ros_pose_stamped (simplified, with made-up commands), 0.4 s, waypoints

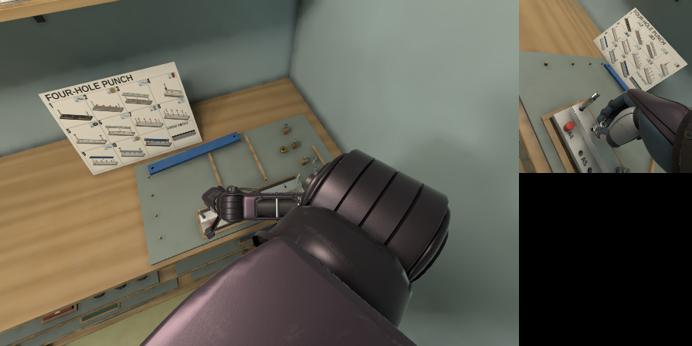R 365 -154 91, 0 0 -100, 100 -6 0, 6, tips 13 30 103, 19 48 105, 5 49 105, -8 35 47, -18 35 43. Base. Head -48 60. Camera 94 -52 762, 33 -37 -87, -75 -67 0
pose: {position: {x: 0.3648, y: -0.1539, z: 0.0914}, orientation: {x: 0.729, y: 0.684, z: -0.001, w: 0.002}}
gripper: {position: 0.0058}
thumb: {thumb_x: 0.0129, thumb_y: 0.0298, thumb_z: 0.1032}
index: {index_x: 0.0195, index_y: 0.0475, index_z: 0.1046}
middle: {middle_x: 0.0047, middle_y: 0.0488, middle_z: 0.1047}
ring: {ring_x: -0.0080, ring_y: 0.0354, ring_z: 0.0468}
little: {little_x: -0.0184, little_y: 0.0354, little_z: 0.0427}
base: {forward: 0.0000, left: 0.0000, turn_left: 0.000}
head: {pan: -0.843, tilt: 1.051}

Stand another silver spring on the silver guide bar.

pose: {position: {x: 0.3653, y: -0.1533, z: 0.0870}, orientation: {x: 0.729, y: 0.684, z: 0.004, w: 0.011}}
gripper: {position: 0.0000}
thumb: {thumb_x: 0.0129, thumb_y: 0.0398, thumb_z: 0.1002}
index: {index_x: 0.0187, index_y: 0.0435, index_z: 0.1033}
middle: {middle_x: 0.0047, middle_y: 0.0428, middle_z: 0.1018}
ring: {ring_x: -0.0090, ring_y: 0.0364, ring_z: 0.0468}
little: {little_x: -0.0182, little_y: 0.0355, little_z: 0.0428}
head: {pan: -0.841, tilt: 1.050}
